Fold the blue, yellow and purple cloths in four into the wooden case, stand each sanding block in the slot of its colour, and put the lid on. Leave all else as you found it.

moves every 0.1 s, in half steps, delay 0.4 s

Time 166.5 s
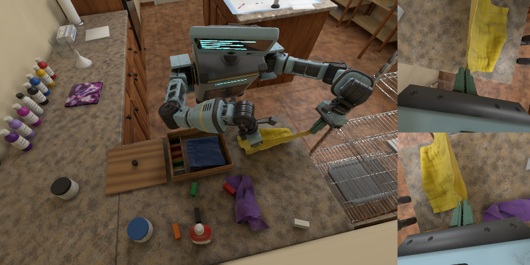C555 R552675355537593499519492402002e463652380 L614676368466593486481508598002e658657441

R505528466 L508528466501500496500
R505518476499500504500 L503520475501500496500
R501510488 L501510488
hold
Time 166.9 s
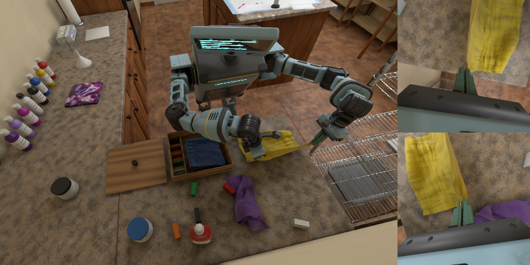C555 R554683345533594499520492402002e470655380 L616684358470594486481508598002e654659434

hold
R500500500
hold
hold
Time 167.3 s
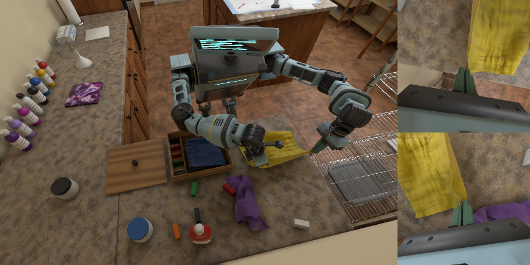C555 R555688340530595498520492402002e475656380 L617689352473595487481508598002e650660430

hold
R498490509501500498500 L498490509500500503500
R496480519501500496500e478486499 L496480519
R493468530501500496500e473484500 L495466531499500504500e516486519
R491462538502500494500e471486499 L493458540498500506500
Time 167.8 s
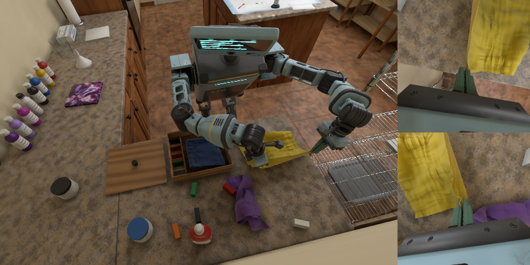C555 R555688340530595498520492402002e475656380 L617689352473595487481509598002e650660430

R491458543502500494500 L492454544500500507500
R492460544502500494500 L492456544501500506500
R493458542502500494500 L492456541501500506500
R492458541502500494500 L492456541500500507500
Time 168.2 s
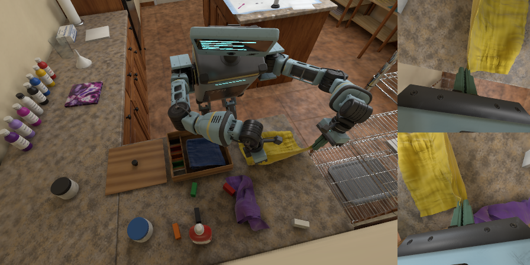C555 R554684344532595498520491402002e471654380 L617685356471595486481508598002e653659433

R492458541502498494500 L492454544500500507500
R492458541502498494500 L491454543500502507500
R491458543502500494500 L491458543500502507500
R491458543502500494500 L492458544
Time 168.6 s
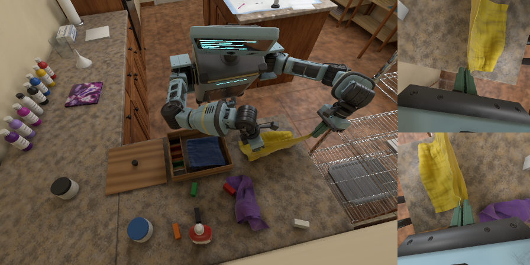C555 R553675353537593499519491402002e465651380 L615674366467593485480509598002e657657439

R492458544502500494500 L492456544499500504500e511480526
R492456544502500494500 L491456543500500507500
R489456544502498494500e481476509 L492458544500500507500
R491456543502498494500 L492458544500502507500
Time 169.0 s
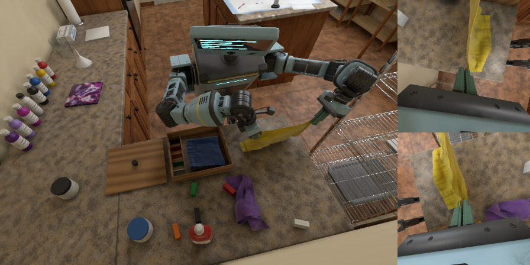C555 R551665363541591499519491402002e460649381 L613665375462591484480509598002e660655444

R492456544502500494500 L492456544
R492456544504500495500 L491458546501500506500
R491458546504498495500 L491458546500500507500
R491458546504498495500 L492458544501502508500
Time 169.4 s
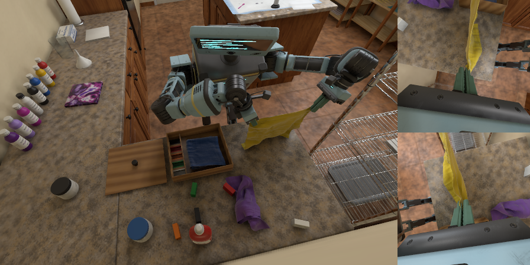C555 R549656373546589500519491402002e456644383 L611655385458589483480509597002e662651449

R491458546505500494500 L491458546502502507500
R491458543506500495500 L491460543504500505500
R494466535505500496500 L493468537504500505500
R495476526504498498500 L494476525e502490511
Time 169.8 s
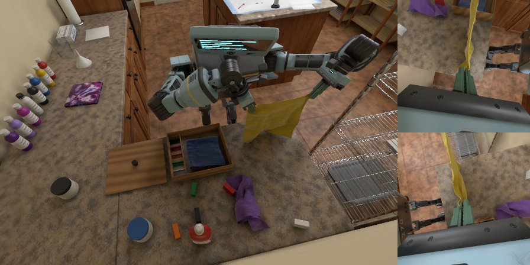C555 R547646383549587502519491402002e454640384 L609645395454587483480508598002e664649453

R498488513 L499488512e501492508
L500496503502500501500
hold
hold
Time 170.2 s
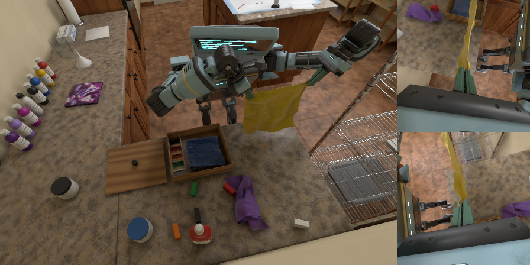C555 R545638392553585505519494402002e453637386 L607637404450585484480506598002e664647456

hold
hold
hold
hold
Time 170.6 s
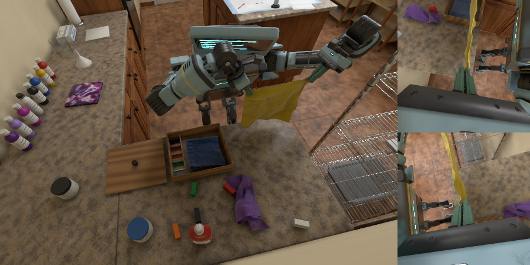C555 R544636394553585506520495402002e453636386 L607635406449585485480505598002e664646457

hold
hold
hold
hold
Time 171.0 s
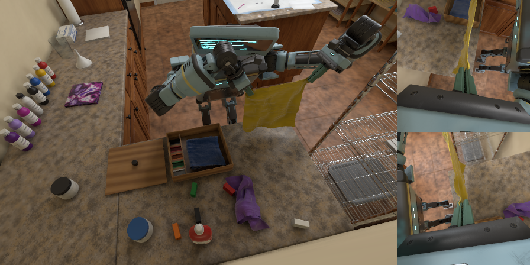C555 R544636394553585506520495402002e453636386 L607635406449585485480505598002e664646457

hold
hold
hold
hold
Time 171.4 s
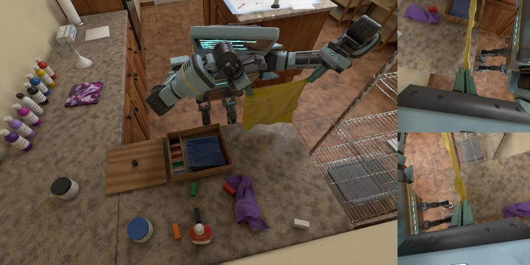C555 R544636393553585506520495402002e453636386 L607635406449585485480505598002e664646457

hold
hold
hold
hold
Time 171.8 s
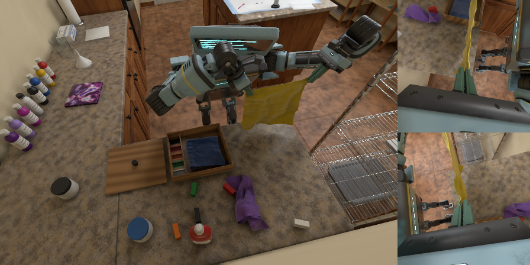C555 R544636393553585506520495402002e453636386 L607635406449585485480505598002e664646457

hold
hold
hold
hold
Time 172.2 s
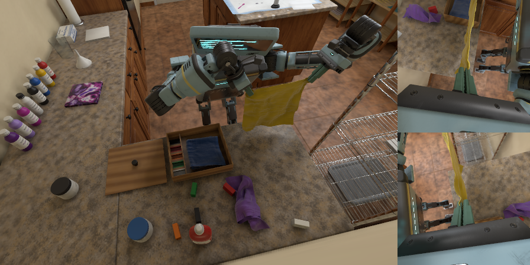C555 R544636393553585506520495402002e453636386 L607635406449585485480505598002e664646457

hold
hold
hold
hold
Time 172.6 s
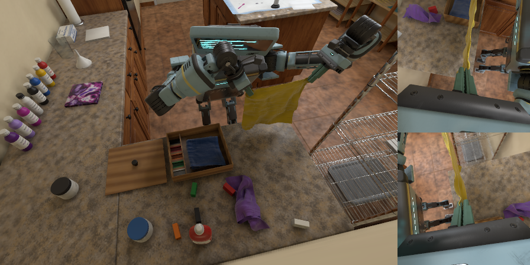C555 R544636393553585506520495402002e453636386 L607635406449585485480505598002e664646457

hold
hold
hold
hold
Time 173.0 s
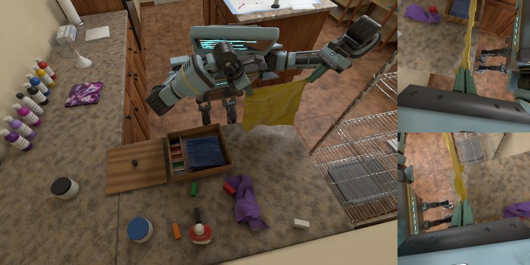C555 R544636393553585506520495402002e453636386 L607635406449585485480505598002e664646457

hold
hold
R501500488 L501500488
R505500474498502499500 L505502474498500499500
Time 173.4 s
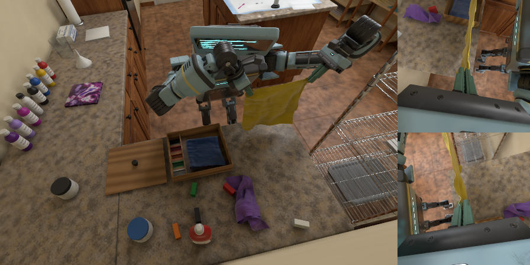C555 R544636393553585506520495402002e453636386 L607635406449585485480505598002e664646457

R508502459497502500500e507496500 L508504459497500498500
R510502450496500502500 L511504448497500498500
R510500446494500501500 L510502446496500499500
R510502443 L510502446496500499500
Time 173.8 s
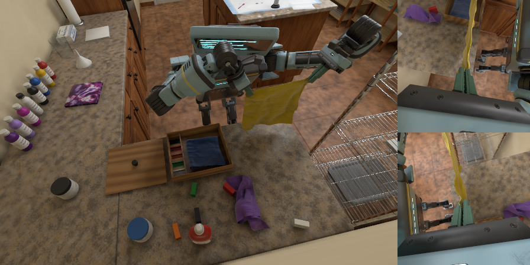C555 R545636393553585506520495402002e453636386 L607635405449585485480505598002e664645456

R510502443496500502500 L512504444495500496500
R510502446494500501500 L512504444495500496500e483492475
R510500446494502501500 L512504444497500498500e482490477
R510500446494502501500 L510502446497500498500
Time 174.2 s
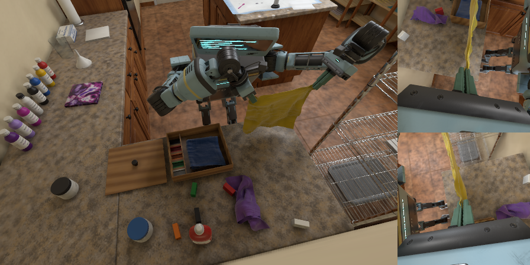C555 R547636382553585503519492402002e455636385 L609636395450585483480508598002e661645450

R509502444 L510502446495500496500
R509504444496500502500 L512506444495500496500
R509508444496500502500e526492502 L512508444495500496500
R512510447494502501500 L510510446
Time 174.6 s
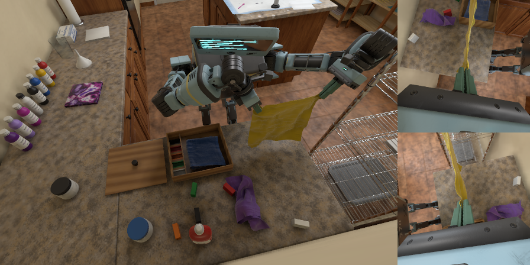C555 R549637370552585501519489402002e460636385 L612637382451585481480511597002e657644444

R509512447493502502500 L509512447497498498500
R508518449495500504500 L510518450496498495500
R507528463495500504500 L507528463495498494500
R505540484494502505500 L503538482495500494500
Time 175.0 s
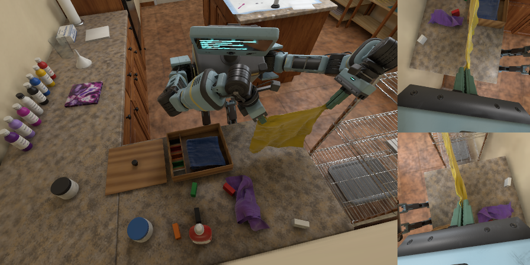C555 R551637358551586499519487403002e466636385 L614638370453586479481514597002e652642438

R498540509494502505500 L498540509496500495500e526522522
R495538531495502504500 L495538531496498495500
R491536543496500502500 L493536542
R491534543496500502500e461514496 L492536544498500496500
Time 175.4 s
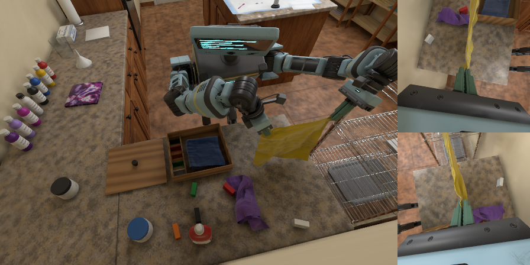C555 R554642347550587495519483403002e471636385 L616642359456587476481517597002e648642432

R492534541498500503500e467510498 L491536543
R492534544499500504500e471512499 L491534543500500497500
R492534544 L492534544500500497500
R492534544498500503500 L492534544500500497500
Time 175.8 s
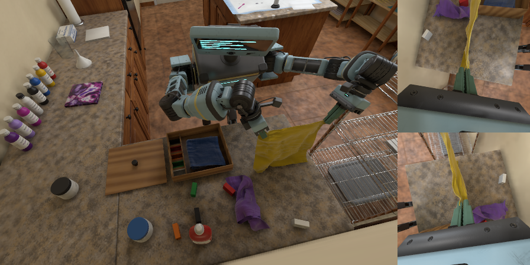C555 R553650352547588490518479404002e465642383 L615651364460588473480521596002e655648439

R491534543498500503500 L491534543501500496500
R493534542498500503500 L491534543501500496500
R492534541499502504500 L492536541500500497500
R493534542499502504500 L493534542498500496500
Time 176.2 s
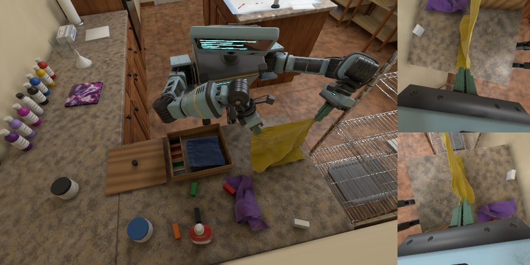C555 R551658362545588488518478404002e458644382 L613659374463588472481522595002e661653447

R493534542496500505500 L493534542499500494500
R491534543498500506500e489500502 L491534543501498496500
R491534543500502507500 L491536543502498494500
R493534542500502507500 L493538542503500492500e511506533
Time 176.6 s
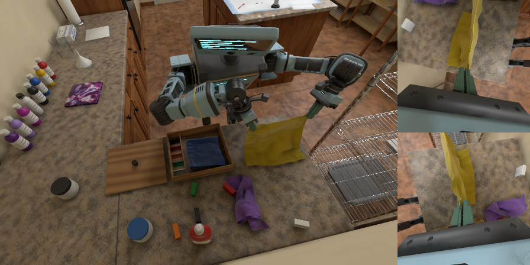C555 R549666371543589486518477404002e454647382 L611667383466589471481523595002e666657455

R493536542500502507500 L492536541502500494500e510504530
R492538541498500509500 L492536541500498493500e509504529
R492536541498500509500 L492536541502498491500
R492534541500502507500 L493534540503498492500
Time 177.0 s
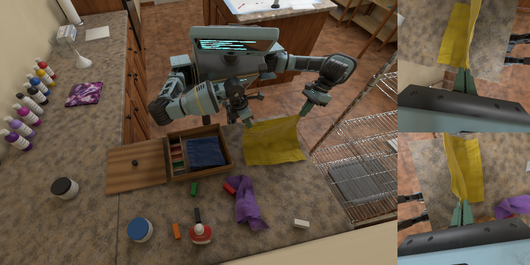C555 R547674380539591484518476405002e452648382 L609674393470591470481525595002e669660462

R493528532498502506500 L493528532
R496520522499500504500 L495522524501500496500
R499510512 L499512512
R499504504
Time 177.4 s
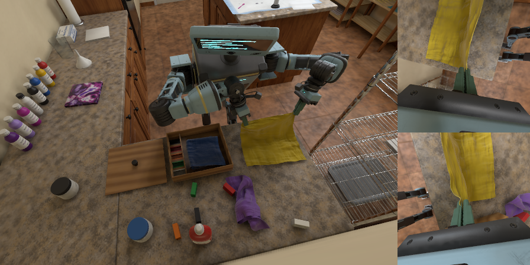C555 R545682390533593483519476405002e453648382 L607683402476593471481525595002e671661468

hold
L500498500
hold
hold
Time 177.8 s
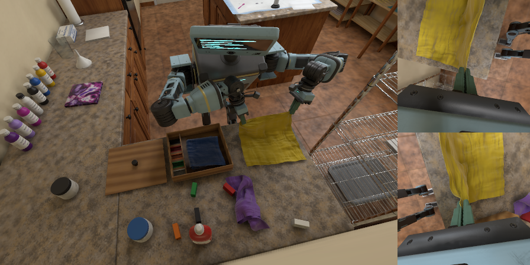C555 R544686395530594482519476405002e455649382 L606687407479594472481525595002e671662472

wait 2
R500500493502502501500 L502502491503500500500
R502502484506502502500 L503502480507500500500
R505504474508502503500 L505504469510502500500
R505504466510502503500 L507504460512502501500
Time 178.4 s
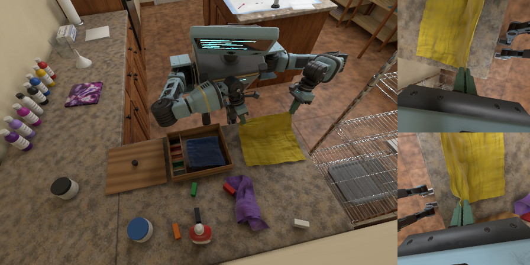C555 R544686395530594482519476405002e455649382 L606687407479594472481524595002e671662471

R505504466512502504500 L507504458513502500500
R505504466512502504500 L508504459513502500500
R505506466514502505500 L508504459513500500500
R505508466514502505500 L508504459513500500500e484494458
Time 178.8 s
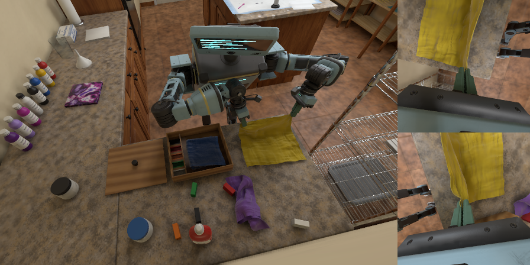C555 R545687391528595486518481403002e455650381 L607688402479595478482519597002e670662467

R505508466512502504500 L507506458513502500500e483490460
R505508469512502504500 L505508459513502500500e481498459
R505510469512502504500 L507510460513502500500e478500456
R504514468512504504500 L507512460513502500500
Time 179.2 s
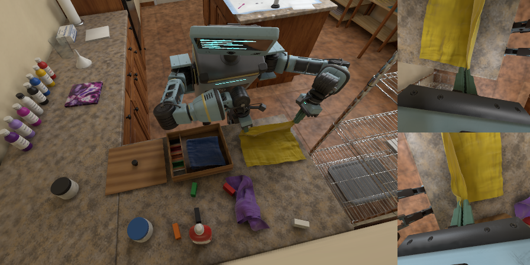C555 R546688383525597496517492402002e457653381 L609689393478597488483508598002e667662456

R504514468512504504500 L507514460513502500500
R504516468512502504500 L507518460513504500500
R504518468515502504500 L506518462513504500500
R505520469515504504500e521510498 L506518462513502500500
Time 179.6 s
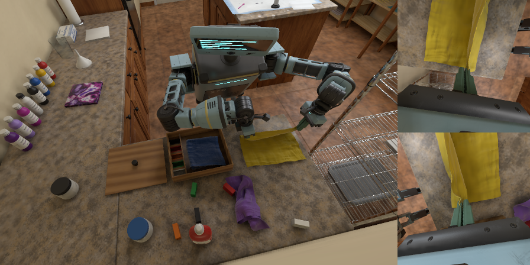C555 R548690376522597505515502401002e460655380 L611691384478598498484498599002e663662447

R504520471512504504500e520506500 L506518462513502500500
R504518471512502504500 L506518462513504500500
R504518471512502504500 L506520462513504500500
R503526472512502504500 L505528466516502499500e461498461
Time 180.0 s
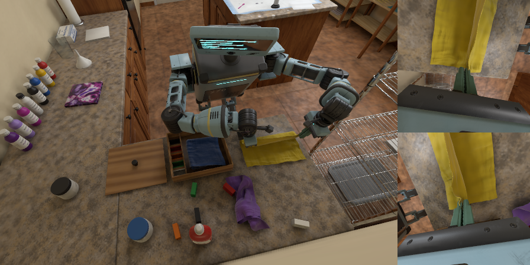C555 R549694369519597515513513402002e464658379 L612694375478597509487488598002e657662438

R503526472512502504500 L503526465514502498500e459488465
R503528472513502502500 L505524466511502498500e455492459
R502530474513502502500 L505526466513502500500
R502530477512502504500 L505530469513502500500
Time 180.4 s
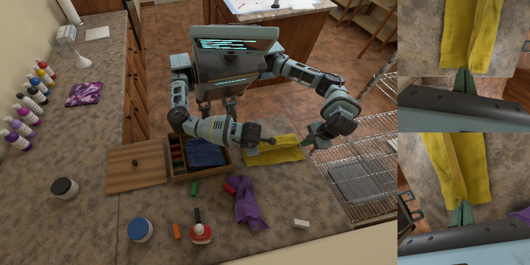C555 R550698362517596524511523403002e470660379 L613699367478595520489477597002e649663429

R501524481510500503500 L504526478511502498500
R501516486506500502500 L504516485508502499500
R500508493 L502508491
R500504497502500501500
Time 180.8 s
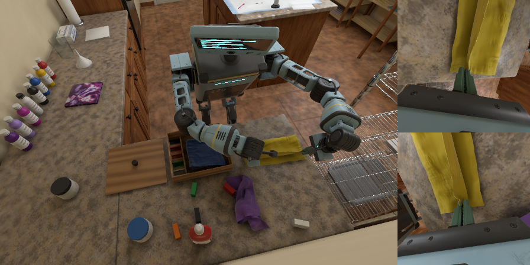C555 R550704356515593534509533406002e477664380 L614705359479593530491467594002e638662420

hold
R500500500
hold
hold
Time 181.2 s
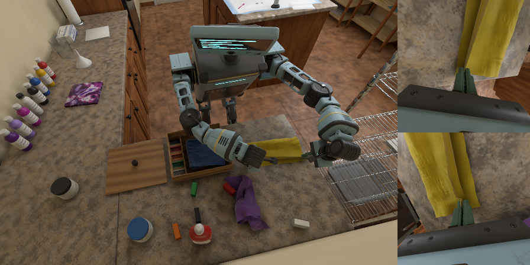C555 R551707354514592538508537407002e482666381 L614708357479591535492462592002e630663414

R500500500500500500520 L500500500500500500520
hold
R500500500
hold
hold
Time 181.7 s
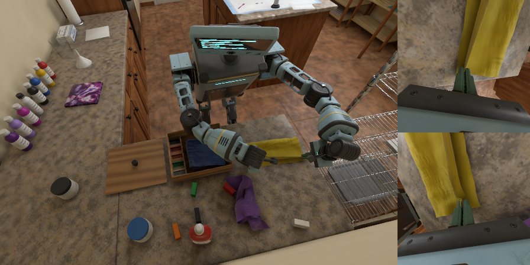C555 R551707354514591538508537408002e483666381 L614708357479591535492463592002e630663414

hold
hold
hold
R500494497497500500500 L501494498498500499500
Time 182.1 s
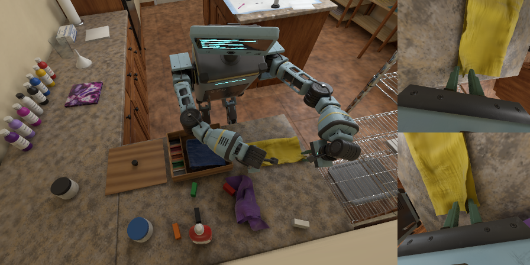C555 R551707354514591538508537408022e483666381 L615708357479591535492463592022e630663414

R501488496494500501500 L502486497496500499500
R500480493492500501500 L502480494492500497500
R502476491492500501500 L502476491491500496500
R501476488489498502500 L502474491490502497500
R501476488489498502500 L503476490490502497500
R500480493492500501500 L503480492492500497500
